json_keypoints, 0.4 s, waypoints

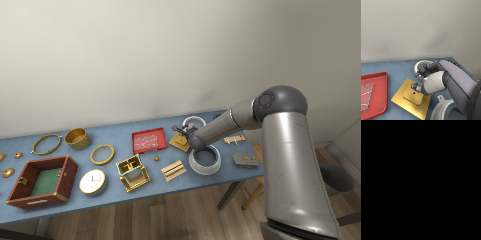R 587 -105 97, 39 47 -79, 77 -64 0, 14, tips 12 26 105, 21 53 106, 5 52 106, -8 33 55. Base. Camera 130 -16 692, 66 -12 -74, -18 -98 0
{"arm": {"points": [539.8, -162.0, 191.4, 573.9, -94.4, 96.8, 600.0, -116.3, 96.6], "thumb": [12.2, 26.1, 104.6], "index": [20.5, 53.0, 105.8], "middle": [5.0, 52.5, 105.6], "ring": [-8.3, 33.4, 55.4]}, "base": [0.0, 0.0, 0.000]}

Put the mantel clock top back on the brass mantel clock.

{"arm": {"points": [539.3, -161.7, 182.0, 573.5, -94.3, 87.2, 599.7, -116.4, 87.2], "thumb": [12.3, 25.0, 104.8], "index": [19.5, 53.0, 105.8], "middle": [5.1, 52.4, 105.6], "ring": [-8.2, 33.4, 55.4]}}
